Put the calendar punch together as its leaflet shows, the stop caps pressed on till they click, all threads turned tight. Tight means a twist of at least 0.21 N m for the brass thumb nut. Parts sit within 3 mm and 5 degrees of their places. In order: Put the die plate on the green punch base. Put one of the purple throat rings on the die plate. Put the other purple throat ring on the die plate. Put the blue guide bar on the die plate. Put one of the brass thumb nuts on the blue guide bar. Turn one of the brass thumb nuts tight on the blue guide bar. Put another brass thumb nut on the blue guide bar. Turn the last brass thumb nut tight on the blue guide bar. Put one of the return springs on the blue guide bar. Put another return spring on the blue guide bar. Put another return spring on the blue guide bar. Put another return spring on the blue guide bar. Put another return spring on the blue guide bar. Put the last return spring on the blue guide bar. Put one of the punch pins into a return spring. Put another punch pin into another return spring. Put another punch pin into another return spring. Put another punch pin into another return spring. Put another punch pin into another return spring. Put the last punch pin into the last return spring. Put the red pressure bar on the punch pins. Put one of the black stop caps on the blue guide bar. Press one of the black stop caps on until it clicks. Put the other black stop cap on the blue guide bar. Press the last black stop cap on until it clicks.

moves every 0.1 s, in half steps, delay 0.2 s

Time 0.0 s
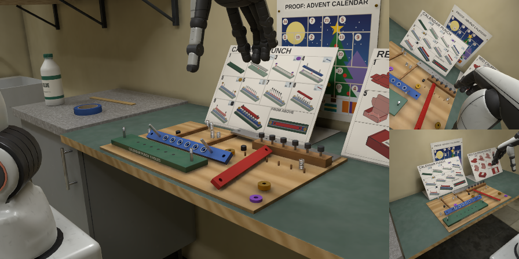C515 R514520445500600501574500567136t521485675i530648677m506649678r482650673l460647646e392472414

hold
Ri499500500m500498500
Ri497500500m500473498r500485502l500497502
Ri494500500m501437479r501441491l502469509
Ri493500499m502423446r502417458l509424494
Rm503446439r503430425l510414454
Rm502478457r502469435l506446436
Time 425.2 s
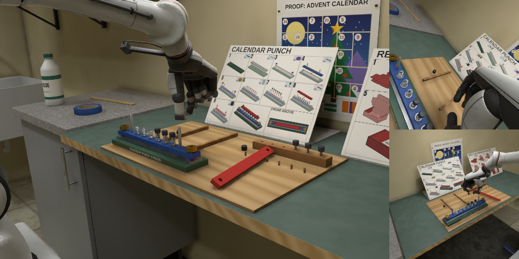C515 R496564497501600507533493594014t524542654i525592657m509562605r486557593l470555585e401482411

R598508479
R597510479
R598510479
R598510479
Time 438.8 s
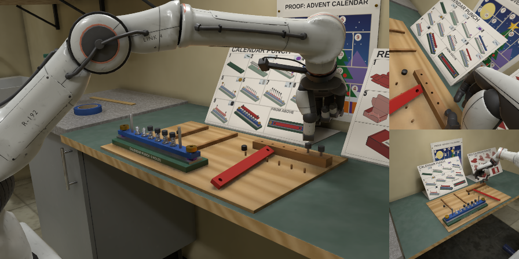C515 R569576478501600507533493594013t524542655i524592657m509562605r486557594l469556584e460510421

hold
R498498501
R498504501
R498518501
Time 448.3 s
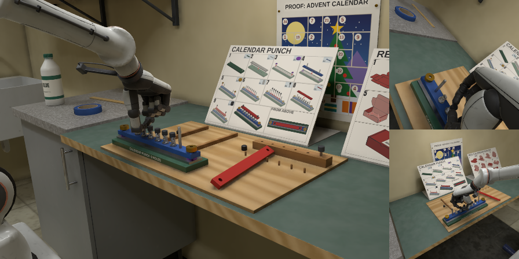C515 R462575514502600507533493594006t525547655i526584657m509564589r486560579l469559572e391482401

Rt499498500i499504500m500499508r500498508l501497507
Rm500500509r500498506l501499504
Rm500499508l502497505
Rt500501500m500500503r500500503l501498504
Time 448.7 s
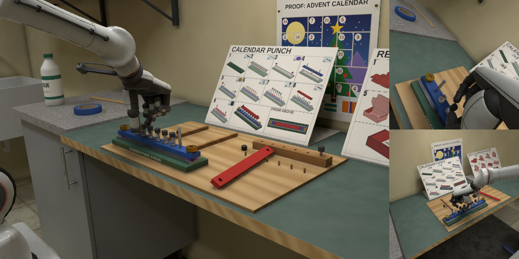C515 R462575514502600507533493594012t524543655i525590656m509563597r486558585l469557577e391482401

Rm500500503l501498504
Rm500500503r500500503
Rm500500503r499500503l500500502
R499494498t500498500i500501500m500500502r499500503l500501502
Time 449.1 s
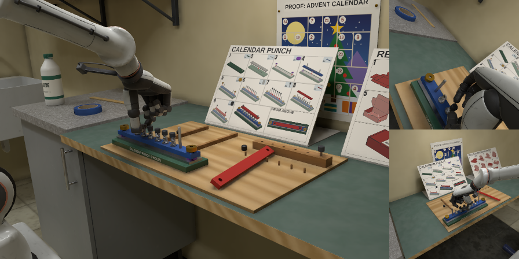C515 R462575514502600507533493594011t524544655i525590657m509562604r486558590l470554582e391482401

R503472497r500500503
R513450495r500499502
R545448482
R576462470
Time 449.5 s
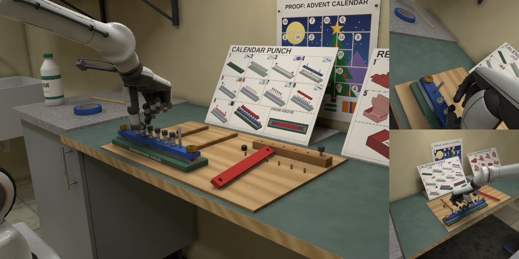C515 R463570513502600507533493594013t524542655i525591657m509562605r486557593l470555584e390482400

R595480463
R599496462
R601504461
R600506459
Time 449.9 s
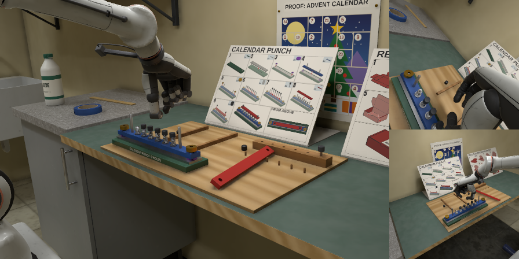C515 R482565506502600507533493594013t524542655i525591657m509562605r486557594l470555584e395482407

R598506460
R596506460
R599506462
R599506462
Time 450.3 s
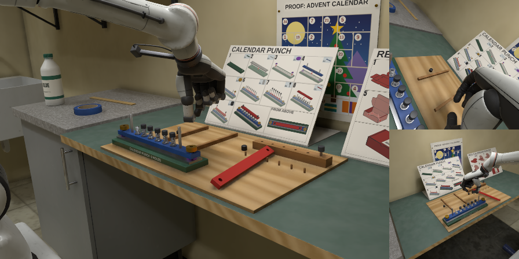C515 R504566498501600507533493594013t524542655i525591657m509562605r486557594l470555584e407483414

R597506462
R596506460
R596506460
R597506462
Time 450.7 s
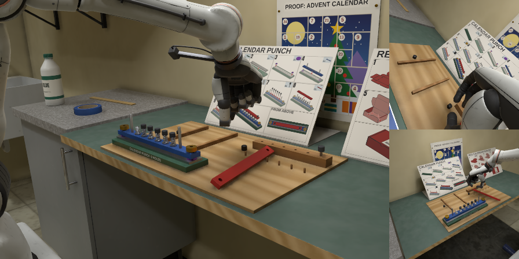C515 R523567491501600507533493594013t524542655i525591657m509562605r486557594l470555584e420485417

R597506462
R596506460
R596504460
R597506462
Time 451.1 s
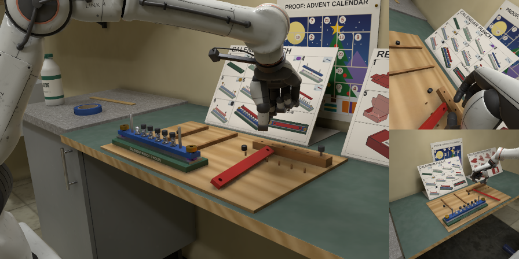C515 R548569481501600507533493594013t524542655i525591657m509562605r486557594l470555584e442494419

R595510463
R591516464
R567524473
R539530484
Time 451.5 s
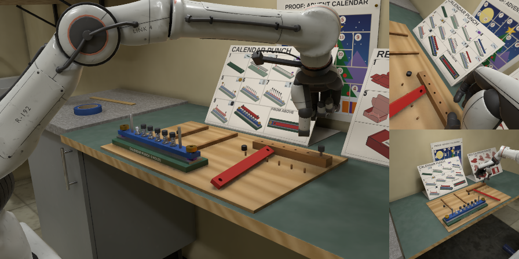C515 R569572473501600507533493594013t524542655i525591657m509562605r486557594l470555584e461509419

R517520494
hold
hold
hold
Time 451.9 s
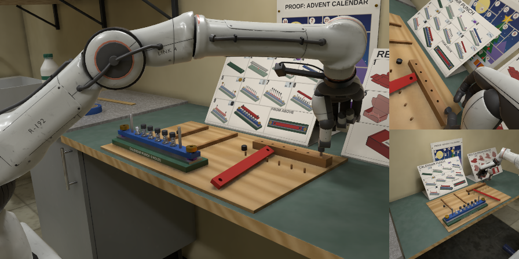C515 R575577471501600507533493594013t524542655i525591657m509562605r486557594l470555584e466515418

hold
hold
R496498499
R494496500
hold
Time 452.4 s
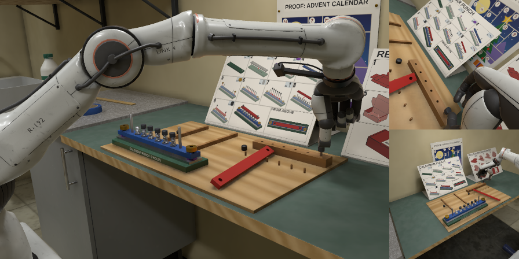C515 R575576471502600507533493594013t524542655i525591657m509562605r486557594l470555584e465514418

hold
R498500501
hold
R498506501
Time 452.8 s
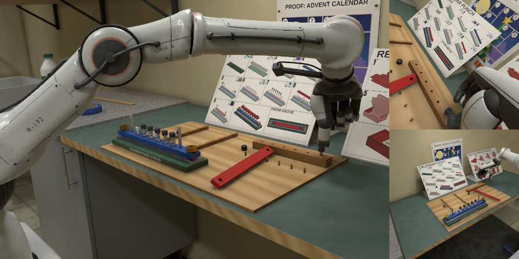C515 R574576471502600507533493594013t524542655i525591657m509562605r486557594l470555584e465514418

R500518500
R500528500
R497530499
R496522499
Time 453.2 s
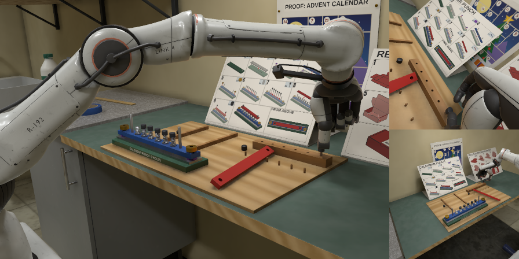C515 R575579471502600507533493594013t524542655i525591657m509562605r486557594l470555584e465515419

R497508499
hold
hold
hold
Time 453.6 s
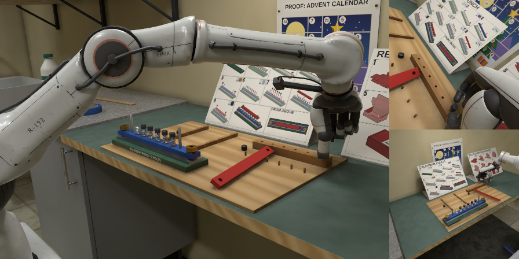C515 R575583471502600507533493594013t524542655i525591657m509562605r486557594l470555584e465515418

Rt500504500i500497500
Rt500506500i500495500
Ri500494500
Ri501494500
Rt500502500i501494500
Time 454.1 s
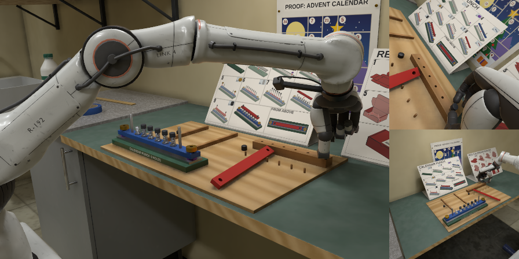C515 R575583471502600507533493594007t524546655i525588657m509562605r486557594l470555584e465515418

Rt500502500i501494500
Rt500498499i500499499
Rt500501498i500498498m500500499r500500499
Rt501504497i501496497m500499495r500500496l501501497
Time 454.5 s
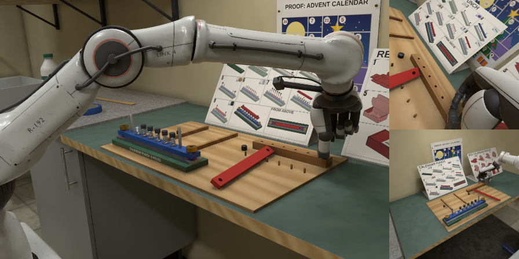C515 R575583471502600507533493594003t524548655i526582658m509562605r486557594l470555584e465515418

Rt501507497i501494497l501501496
Rt501506498m500500495r500500496
Rt501506499i501494498m500500495r500500496l501501496
Rr500501496
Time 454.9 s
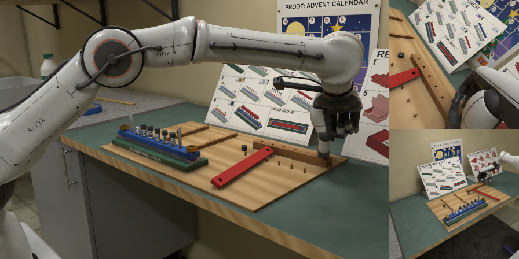C515 R575583471502600507533493594001t525549653i526581656m509562600r486557590l470556581e465515418

Rm500500496r500501496l501501497
Rm500500496r500501496l500501497
R498496501
R496476501t501506497m500500496r500501496l500501497
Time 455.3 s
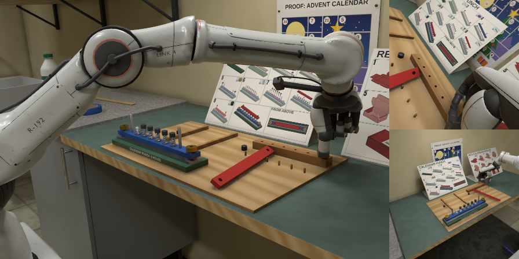C515 R575583471502600507533493594001t525549654i526581657m509562595r486558585l470558577e465515418

R492450503
R470434510m500501497r499501497l500501497
R442434522
R420448532m500502498r499502499
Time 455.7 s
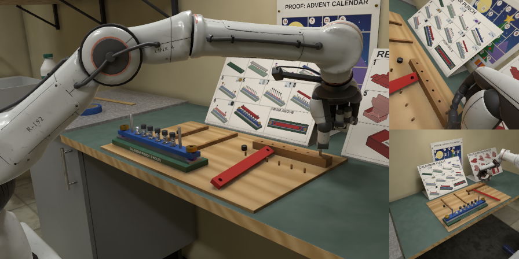C515 R574577472502600507533493594001t525549654i526581657m509562591r486558581l469559574e465514419

R409468536
R402482540
R400486541
R400490541
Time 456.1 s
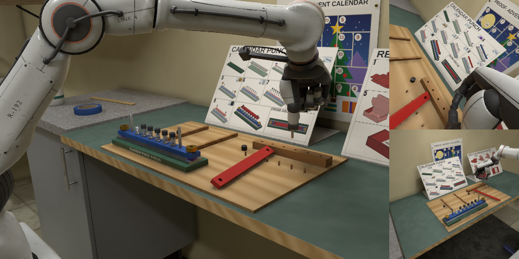C515 R553567480503600507533492594002t525549654i526581657m509564589r485560580l469559572e445497419

R402490540
R401490538
R401488538
R402488540
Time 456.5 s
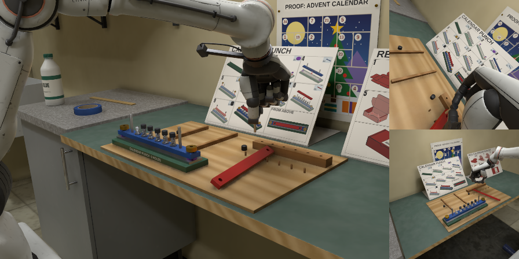C515 R532565489503600507534493594002t525549654i526581657m509564589r485560580l469559572e427488419

R404488540
R403490538
R401490538
R401490538
